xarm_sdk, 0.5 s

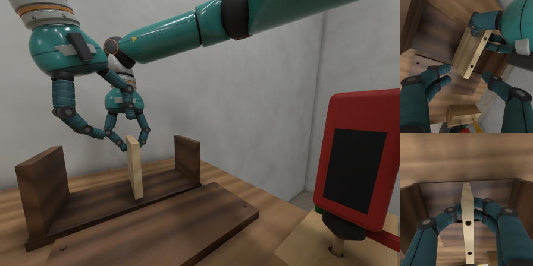R 574 -94 125, -4 -1 -100, -2 -100 1, 12, tips 0 -13 145, 12 16 146, -12 16 146. L 486 -60 195, 17 -39 -90, 36 -83 43, 54, tips 0 36 146, 12 -35 147, -12 -35 147. Base. Camera 174 -52 208, 82 -56 -14, -57 -83 0
right.set_servo_cartesian([574.3, -94.4, 124.9, 179.3, 2.3, -1.4])
right.set_gripper_position(80)
right.move_thumb(0.0, -12.7, 145.0)
right.move_index(11.5, 16.4, 146.2)
right.move_middle(-11.5, 16.3, 146.2)
left.set_servo_cartesian([485.9, -60.2, 195.3, 154.8, -0.3, 23.6])
left.set_gripper_position(366)
left.move_thumb(0.0, 36.5, 145.5)
left.move_index(11.5, -34.9, 146.5)
left.move_middle(-11.5, -35.0, 146.7)
base.move(0.0, 0.0, 0.0)

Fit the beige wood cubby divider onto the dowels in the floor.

right.set_servo_cartesian([573.2, -94.5, 117.8, 179.4, 1.9, -1.3])
right.set_gripper_position(214)
right.move_thumb(0.0, -24.0, 145.0)
right.move_index(11.5, 24.9, 146.3)
right.move_middle(-11.5, 24.8, 146.3)
left.set_servo_cartesian([483.2, -62.5, 172.8, 154.7, -0.3, 23.6])
left.set_gripper_position(365)
left.move_thumb(0.0, 36.2, 145.2)
left.move_index(11.5, -35.0, 146.6)
left.move_middle(-11.5, -35.4, 146.7)
